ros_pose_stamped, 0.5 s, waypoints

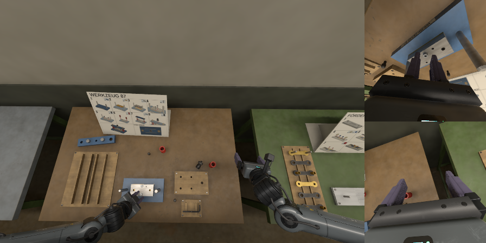R 311 -302 235, 62 -10 -78, -15 -99 0, 94. L 139 224 82, 28 -17 -94, 75 66 10, 26. Base. Head 0 69. Camera 216 0 951, 36 0 -93, 0 -100 0
right_pose: {position: {x: 0.3111, y: -0.3017, z: 0.2354}, orientation: {x: 0.940, y: -0.070, z: 0.333, w: 0.027}}
right_gripper: {position: 0.0940}
left_pose: {position: {x: 0.1395, y: 0.2237, z: 0.0821}, orientation: {x: 0.412, y: 0.896, z: -0.020, w: 0.166}}
left_gripper: {position: 0.0258}
base: {forward: 0.0000, left: 0.0000, turn_left: 0.000}
head: {pan: -0.001, tilt: 1.202}

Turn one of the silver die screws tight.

right_pose: {position: {x: 0.3111, y: -0.3015, z: 0.2355}, orientation: {x: 0.940, y: -0.070, z: 0.333, w: 0.027}}
left_pose: {position: {x: 0.1436, y: 0.2211, z: 0.0794}, orientation: {x: 0.014, y: 0.996, z: -0.044, w: 0.073}}
base: {forward: -0.0001, left: -0.0002, turn_left: 0.000}
